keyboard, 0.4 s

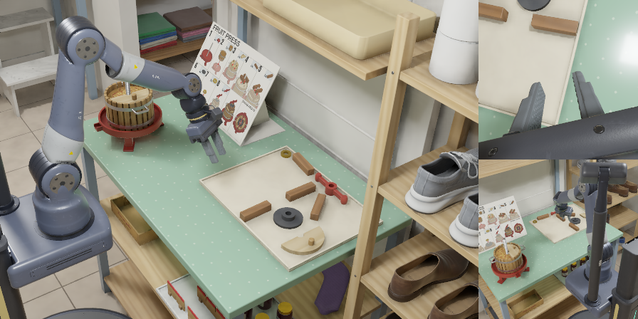R -40 1066 1480, 40 90 -19, -45 1 -89, 36. Base. Camera 2093, 1 59 81, 100 -2 0

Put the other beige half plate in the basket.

> d74 f22 s54 i2 e9 j4
